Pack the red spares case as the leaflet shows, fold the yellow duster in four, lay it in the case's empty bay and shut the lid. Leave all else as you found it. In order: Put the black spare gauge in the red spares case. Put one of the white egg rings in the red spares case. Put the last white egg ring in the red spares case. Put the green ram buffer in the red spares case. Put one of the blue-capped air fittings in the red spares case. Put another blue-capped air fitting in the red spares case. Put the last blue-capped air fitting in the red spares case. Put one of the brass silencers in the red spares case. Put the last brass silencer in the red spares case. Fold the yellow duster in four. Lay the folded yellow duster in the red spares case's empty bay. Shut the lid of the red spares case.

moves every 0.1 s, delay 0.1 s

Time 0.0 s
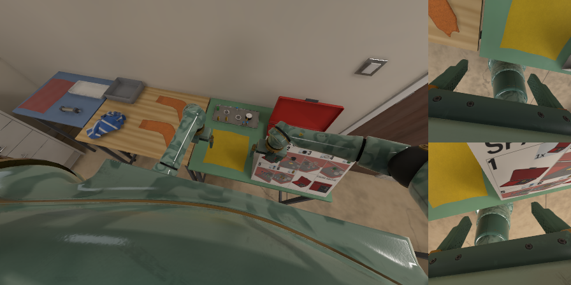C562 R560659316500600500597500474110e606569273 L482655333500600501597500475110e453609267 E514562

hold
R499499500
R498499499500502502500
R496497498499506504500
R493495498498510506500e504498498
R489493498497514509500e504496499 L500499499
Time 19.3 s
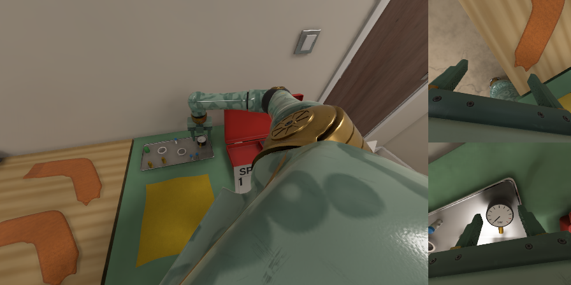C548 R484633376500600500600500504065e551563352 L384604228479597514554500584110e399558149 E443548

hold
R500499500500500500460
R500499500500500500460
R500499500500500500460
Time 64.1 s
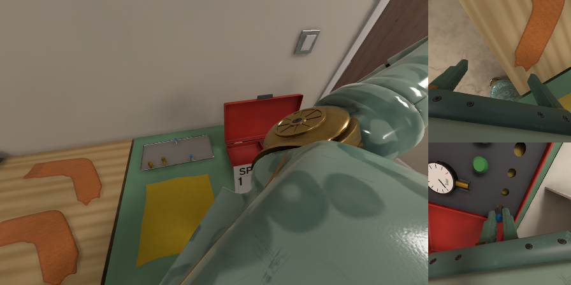C548 R573627338500600500568501426012e599509314 L384604228479597514554500584110e399558149 E443548

R501503499
R501504499
R500504499
R500505500
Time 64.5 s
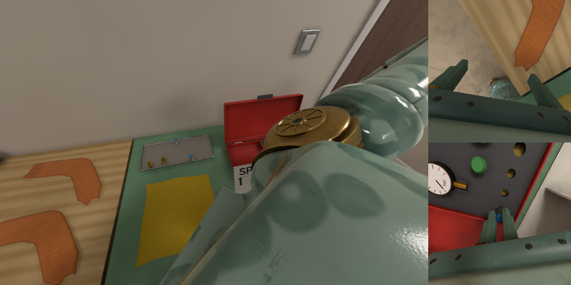C548 R573628338500600500568500426012e599510314 L384604228479597514554500584110e399558149 E443548

R500505500
R500504500
R500504500
R500504500
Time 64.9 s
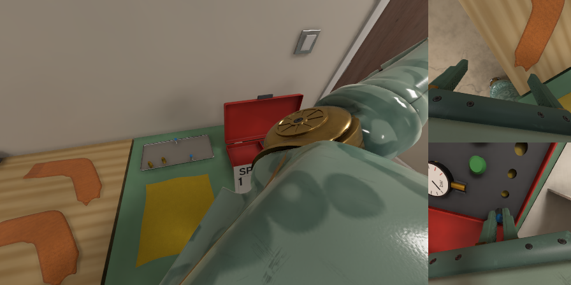C548 R573631338500600500568500426012e599511315 L384604228479597514554500584110e399558149 E443548

R501504499
R501503499
hold
hold
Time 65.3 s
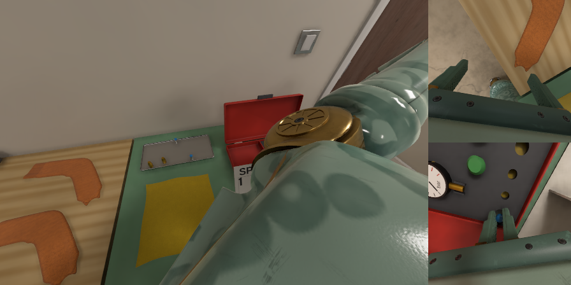C548 R573632338500600500568501426012e600513316 L384604228479597514554500584110e399558149 E443548

R500500500
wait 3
R500500500500500500514
R500500500500500500506
hold
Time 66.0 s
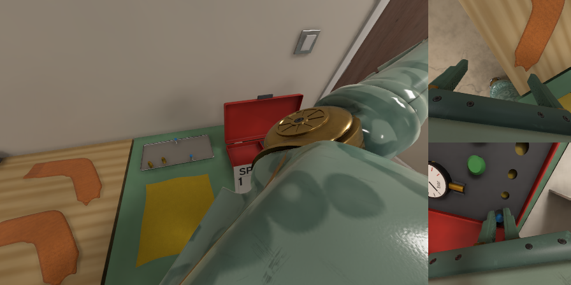C548 R573632338500600500568500426027e599513316 L384604228479597514554500584110e399558149 E443548

hold
R500494500
R499481500
R491473501500498500500
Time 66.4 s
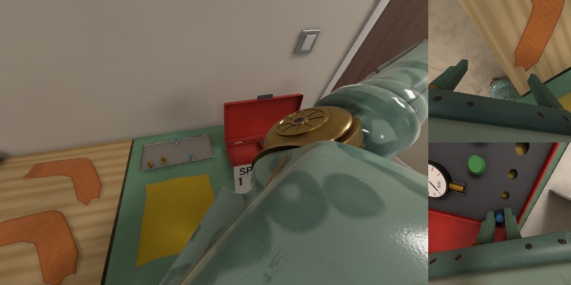C548 R573631338500600500568500426018e599512316 L384604228479597514554500584110e399558149 E443548

R473478505500492500504
R457488509499487500500e492504517
R447496512499484500500e491516528
R446500512500483500500e488521533
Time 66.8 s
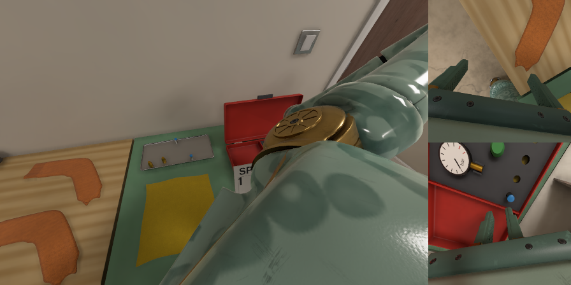C548 R563622340500600500575500434022e596507317 L384604228478597514554500584110e399558149 E443548

R446502511500483500500e485525535
R445502511500483500500
R444501512500483501504
R446501511500484501500
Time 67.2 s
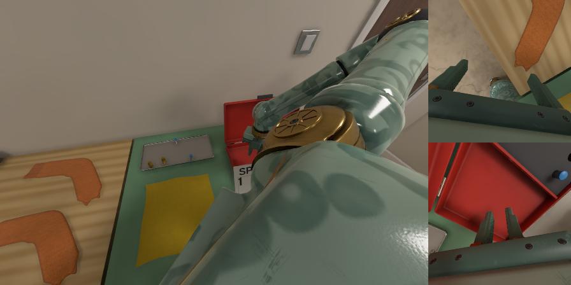C548 R540623345501600499589499454022e590518332 L384604228479597514554500584110e399558149 E443548

R446501511500484500500
R445502510500483500500
R445502508501483501500
R444502506501483501500
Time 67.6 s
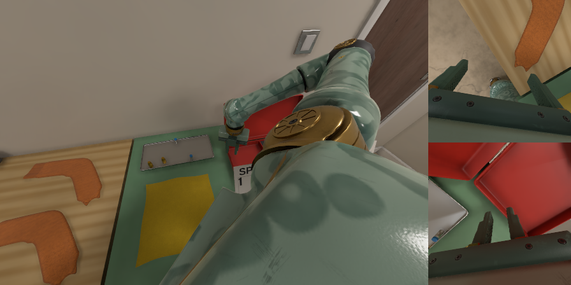C548 R516623349501600499597499477026e579532345 L384604228478597514554500584110e399558149 E443548

R444502503500483500503
R444502499500483500500
R445502496500484501500e453531512
R449502495501485501496e455523509
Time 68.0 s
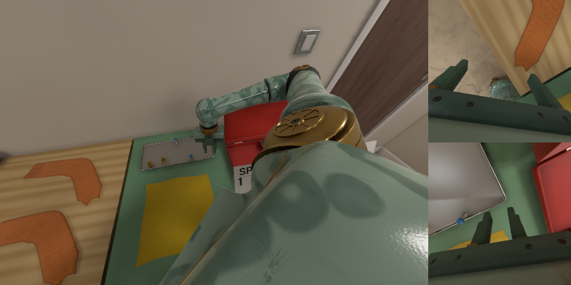C548 R493624351501600499600499502029e562549353 L384604228478597514554500584110e399558149 E443548

R458502495501487501500
R471501496500491501500
R486500498
R497500499
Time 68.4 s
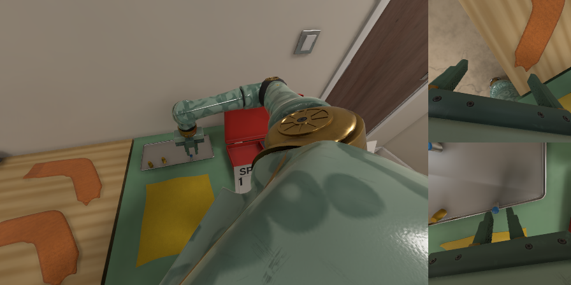C548 R475625349501600499598500520025e546557356 L384604228479597514554500584110e399558149 E443548

R501500499501500500500
hold
hold
hold
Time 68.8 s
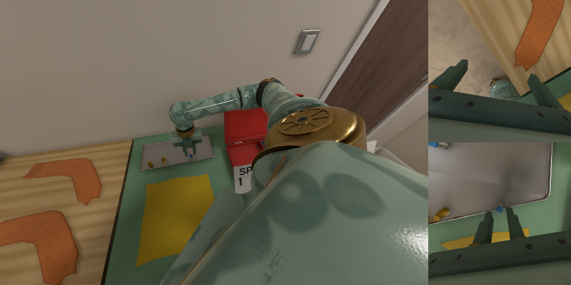C548 R474625348500600499598500521025e544557356 L384604228479597514554500584110e399558149 E443548

hold
hold
R500508501
R501517502
R501518501
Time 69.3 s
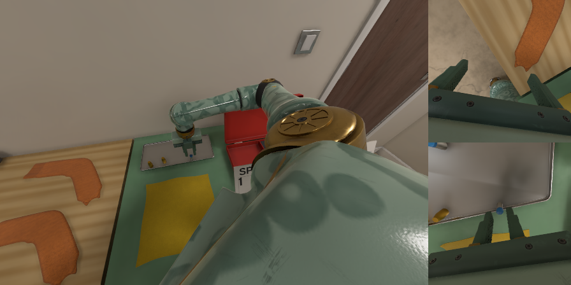C548 R474628349500600500598500521025e544558356 L384604228479597514554500584110e399558149 E443548

R501514500
R500508499
hold
hold
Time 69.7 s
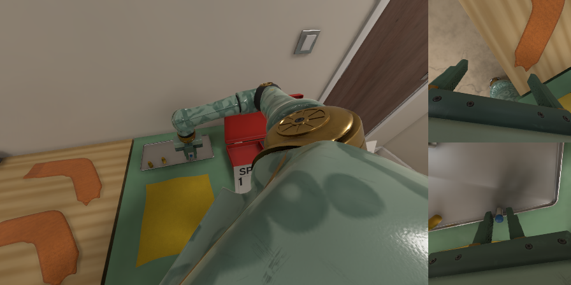C548 R474633349501600500598499521025e544560355 L384604228479597514554500584110e399558149 E443548

R500499500500500501475
hold
R501499500500500500500
hold
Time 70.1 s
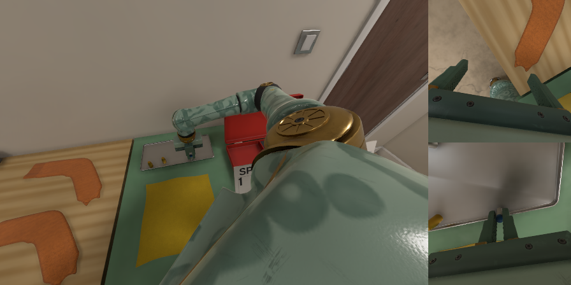C548 R474633349500600500598500521012e544560355 L384604228479597514554500584110e399558149 E443548

hold
hold
R500485500
R502471500
R512465501
